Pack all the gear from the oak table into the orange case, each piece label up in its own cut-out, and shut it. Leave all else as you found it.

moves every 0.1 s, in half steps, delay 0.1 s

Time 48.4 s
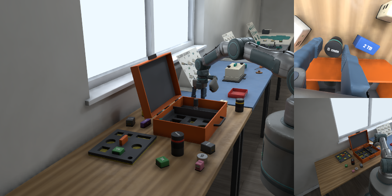C519 R580664687500600500572500431056e611562605

hold
R501498498500500502460
R501498498500500502460
R501496496500500500460
hold
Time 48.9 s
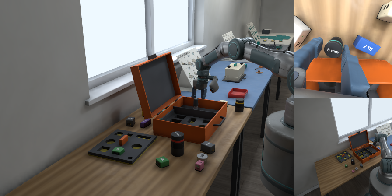C519 R580664688499600500572500431048e611562605

R501496496500500500460
R501496496500500500490
R501496496500500500490
R499496496502500500490
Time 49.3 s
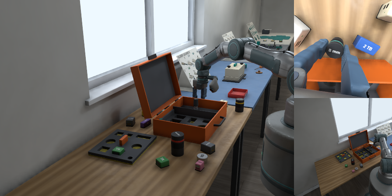C519 R580664687500600500572500431042e611562605

hold
hold
hold
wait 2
R503452493
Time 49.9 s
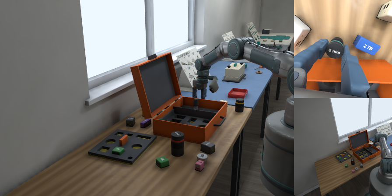C519 R580664687500600500572500431042e611561605

R504408489
R504388474
R506400455
R508418437
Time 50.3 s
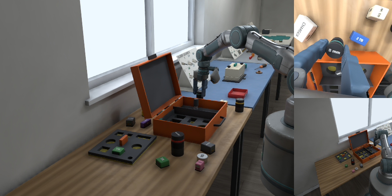C519 R580644683500600501572501431042e612541600

R511438417
R512462403
R513480396
R512492392
